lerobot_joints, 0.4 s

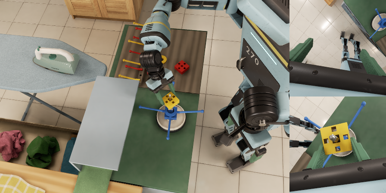R joints 107 31 -105 89 122 -62 121, 473 -71 198, -13 47 -87, 96 28 0, 57. L joints -11 145 39 83 140 -100 27, 401 313 519, 0 0 -100, 0 -100 0, 110. Torso joints 514. Base. Camera 698 519 1323, -10 -49 -87, -93 37 -10
{"right_j1.pos": 106.7, "right_j2.pos": 31.4, "right_j3.pos": -105.0, "right_j4.pos": 88.6, "right_j5.pos": 122.3, "right_j6.pos": -62.4, "right_j7.pos": 121.1, "right_grip.pos": 51, "left_j1.pos": -11.4, "left_j2.pos": 144.7, "left_j3.pos": 38.8, "left_j4.pos": 83.4, "left_j5.pos": 139.9, "left_j6.pos": -99.6, "left_j7.pos": 26.6, "left_grip.pos": 100, "t1.pos": 514.0, "forward.pos": 0.0, "left.pos": 0.0, "turn_left.pos": 0.0}

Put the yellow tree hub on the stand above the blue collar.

{"right_j1.pos": 101.6, "right_j2.pos": 30.8, "right_j3.pos": -106.0, "right_j4.pos": 87.5, "right_j5.pos": 119.3, "right_j6.pos": -58.8, "right_j7.pos": 119.5, "right_grip.pos": 42, "left_j1.pos": -11.4, "left_j2.pos": 144.6, "left_j3.pos": 38.8, "left_j4.pos": 83.4, "left_j5.pos": 139.8, "left_j6.pos": -99.6, "left_j7.pos": 26.6, "left_grip.pos": 100, "t1.pos": 513.8, "forward.pos": -0.1, "left.pos": 0.1, "turn_left.pos": 0.0}
